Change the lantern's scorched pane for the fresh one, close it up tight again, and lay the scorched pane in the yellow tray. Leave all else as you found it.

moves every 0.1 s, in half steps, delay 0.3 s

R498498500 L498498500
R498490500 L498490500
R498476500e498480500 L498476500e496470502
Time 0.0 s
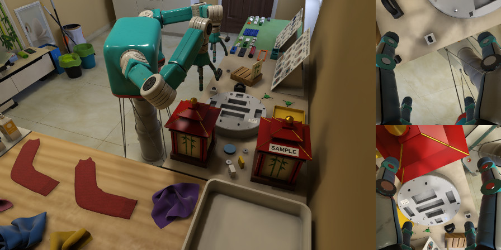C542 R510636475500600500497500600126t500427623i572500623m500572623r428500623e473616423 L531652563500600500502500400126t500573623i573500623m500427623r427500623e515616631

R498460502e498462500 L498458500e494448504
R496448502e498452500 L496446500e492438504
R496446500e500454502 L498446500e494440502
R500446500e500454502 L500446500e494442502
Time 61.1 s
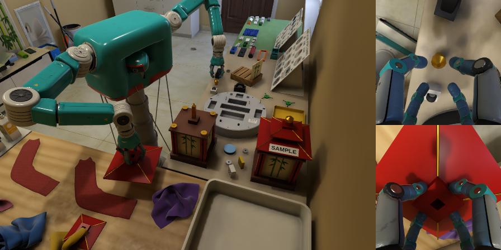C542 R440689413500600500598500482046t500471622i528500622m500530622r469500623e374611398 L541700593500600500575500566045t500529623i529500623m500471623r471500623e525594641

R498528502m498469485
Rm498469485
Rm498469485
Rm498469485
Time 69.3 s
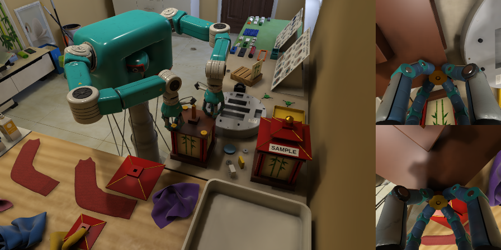C542 R481670439500600500457500410018t500482620i517500620m500514619r486500620e419614403 L524671459500600500486500599017t500515623i516500623m500484622r485500622e534613531

R496496504500384500500 L496494500498388500500
R496496504500384500500e500494500 L496494500498384500500
R496496504500384500500 L498496500498382500500
R496496504500384502500 L498496500498384500500
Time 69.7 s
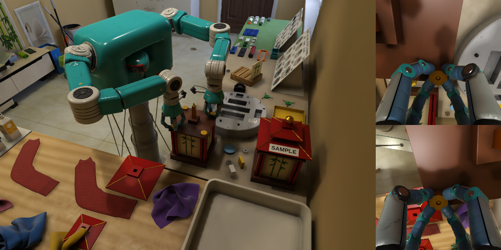C542 R481670439500600500536500407018t500483620i517500620m500514620r486500620e419614403 L524671459500600500442500582017t500515623i516500622m500484622r485500622e534613531

R496496502498382502500 L498494500498382500500
R496496502498384500500 L498494500500384498500
R494496502500384500500 L500494500500384500500
R494496500500384502500e500492500 L500494500498384500500
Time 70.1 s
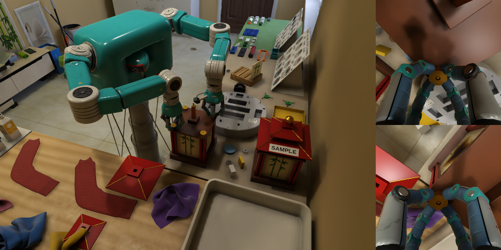C542 R482670439500600500594500467018t500483620i517500620m500514620r486500620e419613403 L524671459500600500400500508017t500515623i516500622m500484622r485500622e534612531

R494496500498384502500 L500496502498384500500
R494496500498384500500 L500496504500384500500
R494496498498386500500 L500494504500384500500
R494496498498386502500 L500494504500384498500
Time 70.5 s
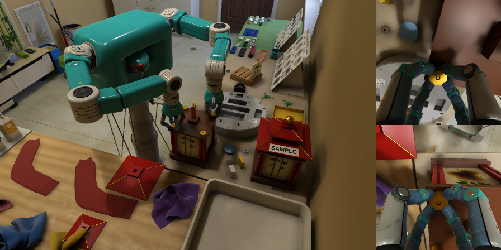C542 R482670439500600500586500551018t500483620i517500620m500514620r486500620e419613403 L524671458500600499430499429017t500515623i516500622m500485622r485500622e534612530

R494496498498384502500t500513493i476501485m500478486r522501485 L502496504500384498500
R496498496498384500500i476501485r523501485 L502496504500384500500
R496498496498386500500i476501485r523501485e498494500 L502494504500384500500e502506502
R496496496498386500500i476501485r523501485 L502496504500384500500
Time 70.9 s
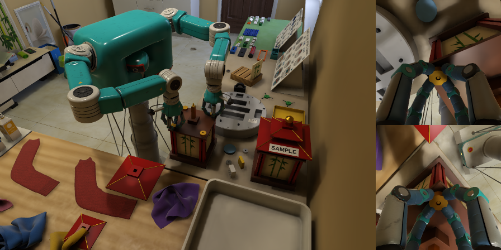C542 R482670440500600500518500598018t500483620i517500620m500514620r486500620e419613403 L523671458500600499508499400017t500515623i516500622m500485622r485500622e534612530

R498496494498384500500i476501485r523501485 L502496504500384500500
R498496494498386500500i476502485r523502485 L502494504500384500500
R500496496498386500500i476502485r523502485 L502494504500384500500
R500498498498384500500i477502485r523502485 L502496504500384500500
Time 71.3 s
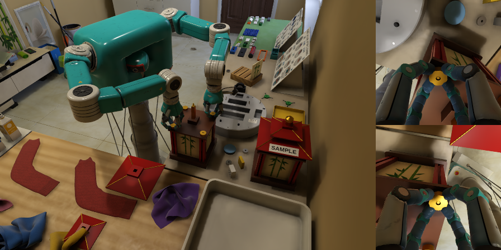C542 R481670440500600500437500577018t500483620i517500620m500514620r485500620e419612403 L524670458500600499581499442017t500515623i516500622m500484622r485500622e534613530

R500496498498384500500i476502485r523502485 L502496504500384500500
R500496498500392500500i476502485r523502485e500492500 L502496504500384502500
R502496498500432500500i476502485r523502485 L500496504500384502500
R502496500i476502485r523502485 L500494504500392500500
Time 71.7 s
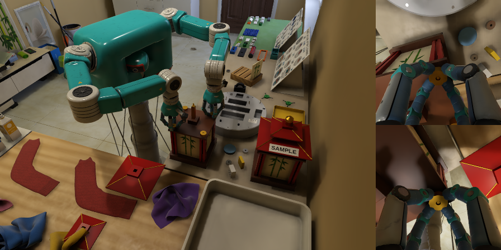C542 R481670439500600500400500502018t500483620i517500620m500514620r486500620e419613403 L524670458501600499597500524017t500515623i516500622m500484622r485500622e534612530

R502496500500496498500i476502485r523502485 L500494504500432500500
Ri476502485r523502485 L500496504500476500500
Ri476502485r523502485
Ri476502485r523502485
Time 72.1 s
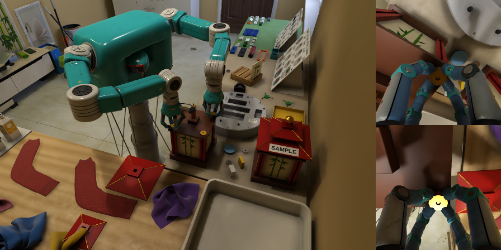C542 R481670439499600500407499462018t500483620i517500620m500514620r486500620e419612403 L524670458500600500550500587017t500515623i516500622m500484622r485500622e534612530

Rt500510495i482502490m500483490r518502489 Lt500483490i477501486m501522486r522501486
Rt500503498i493501497m500494497r507501497 L500496504500504500500t500494497i492500496m500508496r508500496
Rt500499500i501500500m500501500r499500500 L500496504500514500500t500501500i501500500m500499500r499500500
R502498500498504500500t500498500i502500500m500502500r498500500 L500496502502554500500t500502500i502500500m500498500r498500500
R502498500498516500500t500497500i503500500m500503500r497500500 L498496502502594500500t500503500i503500500m500498500r497500500
R502498500500554498500t500496500i503500500m500503500r497500500 L498498502500612500500t500504500i503500500m500497500r496500500
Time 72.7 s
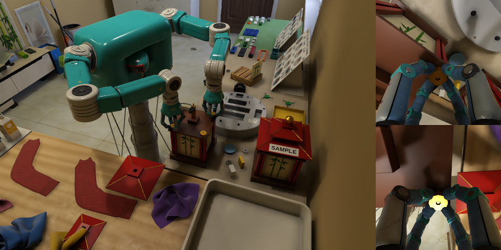C542 R481670439500600500408500462019t500482620i517500621m500514620r485500620e419612403 L524670459500600499547500588018t500515623i516500623m500484622r485500623e534612531

R500496500500594498500t500498500i503500500 L498498502500618500500t500512500i511500500m500490500r489500500
R498496500500612500500m500502500 L498496500500618498500t500510500i509500500m500489500r489500500
R498498500500616500500m500501500 L498496500500616498500t500507500m500493500r492500500
R500498500500616498500i501500500m500501500r499500500e500496500 L498498500500616500500r497500500
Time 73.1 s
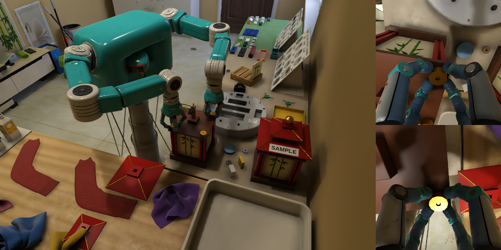C542 R481670439500600500402500479026t500479620i520500621m500518620r482500621e419612403 L524670459500600500588500548026t500519623i520500623m500480623r481500623e534612530

R500496502500616498500t500497501i503500501m500505501r495500501 L498498502502616500500
R498496502500616500500t500496502i505500502m500506502r493500502 L498496502500616498500
R498498502500618500500t500496502m500506502 L498496502500618498500
R498496500500616500500t500497502m500504502r495500502 L498496500500616500500
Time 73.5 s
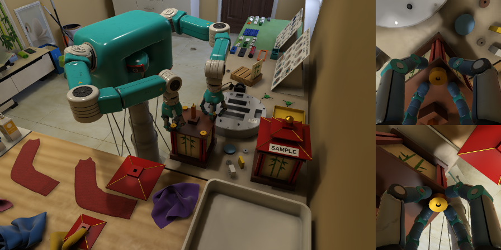C542 R481670439500600500420500560029t500478620i522500621m500520620r480500621e419612403 L524670458500600500593500463044t500528623i528500623m500471623r471500623e534612530

R498496502500616498500t500498501i502500501m500503501r497500501e500498500 L498498500502616500500
R498498502500616498500t500498501 L498498502502616500500
R498498500502616500500 L498496502500616500500
R498498500502616500500t500499500i501500500m500502500 L500496502500616500500
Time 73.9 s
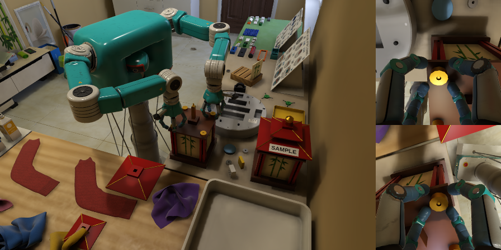C542 R481670439500600500495500600039t500474622i526500623m500526622r474500623e419613403 L524670458500600500532500405044t500528623i529500623m500471623r471500623e534612530

R498498502500616500500e500498500 L500498502500616500500
R498498502500616500500m500501500 L498498502500616500500
R498498502500618500500 L498496500500618500500
R502496500500618498500 L498498500500618498500
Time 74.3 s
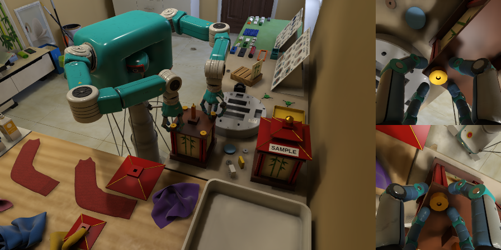C542 R481670439500600500573500568042t500472623i527500623m500527623r473500623e419613403 L524670459500600500448500415044t500528623i529500623m500471623r471500623e534612530

R508498498500618498500i495500499e500498500 L500498500500616498500
R512504495500620498500i495500499m500498501 L504498500502614500500
R511508489498624500500m500492501 L504500498502616500500m500502500
R509506486500624500500m500484500 L498500496502618500500m500506499
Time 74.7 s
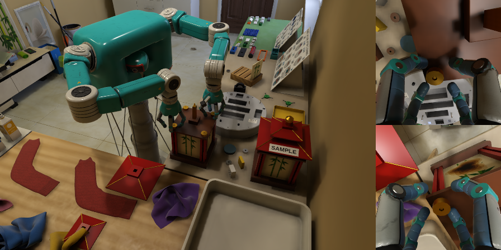C542 R480669440499600500599501489045t500472623i531500623m500530622r472500623e419613403 L523670459501600500401501486044t500528623i529500623m500471623r471500623e534612530

R502500498502620500500i503500501m500492499 L498498500502618500500
R496498504500620500500m500497500e500500500 L496494506502618500500m500505499
R496498504500618500500 L494496504502608500500
R498496502500616498500 L496498500500568500500m500507498
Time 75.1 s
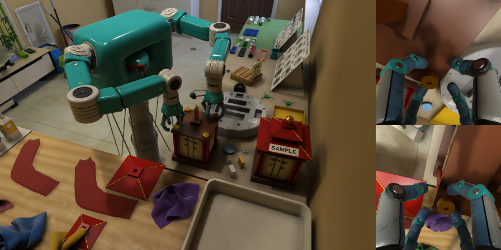C542 R482670439500600500556500417044t500472623i526500622m500529623r472500623e419613403 L524670458501600500425501566046t500528623i529500623m500469624r471500623e534612531

R498498502500610498500m500501500 L500498502500526500500m500505499
R498498500502568500500e500498500 L500496502m500501500
R498498500500524500500
R496498500500504500500
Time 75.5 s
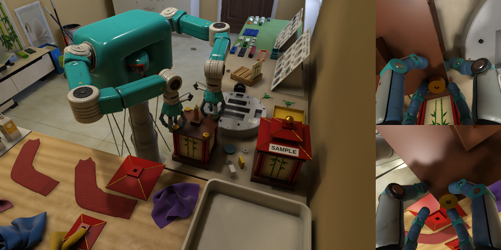C542 R482670439500600499471499404041t500472623i529500623m500527623r472500623e419613403 L523670459500600500488500599043t500528623i529500623m500472623r471500623e534612530

Ri497500499
Rt500504500i498500499m500495500r504500500 Lt500495500i496500500r504500500
R496498500500496500500t500512500m500488500r512500500 Lt500488500i488500500m500501500r512500500
R496498500500494500500i499500500m500488500 Lt500488500m500501500
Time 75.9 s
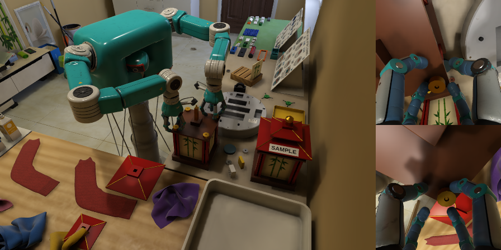C542 R482670439500600500443500418042t500472623i530500624m500528623r472500623e419613403 L524670459500600500490500599043t500528623i529500623m500472623r471500623e534612530

R496498502500492500500t500501500i496500499m500498499r501500499 L498496502500496500500t500494500i490500500m500501500r510500500
R498498504500484500500t500500498i488500497m500492495r504500496 L498496502500494500500t500496500m500501500r499500500
R500498504500446502500t500505495i479500492m500484490r511500492 L498498500500492500500t500498499i497500499m500505499r505500498
R498498504500406502500t500511493i475500489m500478488r517500490 L498498500500484500500t500493496i492500495m500513496r512500494
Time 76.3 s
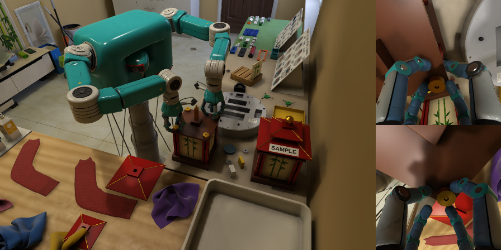C542 R481670439500600500445500416029t500481623i531500623m500523625r480500623e419613403 L524670459500600500490500599034t500519623i521500623m500472623r478500624e534612530

R496496504500386500500t500509495i477500490m500484491r513500493 L498496502498446500500t500488494i485500491m500520492r521500490
R498494506500382500500t500507497i477500490m500484492r509500496 L498496502498408500500t500487492i482500489m500524489r524500487
R500494506500380500500t500504499r505500499 L500496504500388500500t500491495i487500492m500523489
R500496508500380500500e500496500 L500496504500384500500t500495497i492500495r520500488
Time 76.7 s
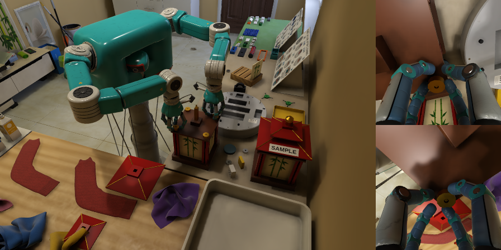C542 R482670439499600500480499402016t500486619i526500622m500515620r490500617e419613403 L524670459500600500482500598028t500514622i514500622m500473623r480500623e534612530

R498498506500382500500i477500490e500496500 L500496504500382500500
R498498506500382502500 L502496506500382500500
R496496504498382502500 L504494506500382500500
R494496502498382502500m501485492 L504494506500384500500
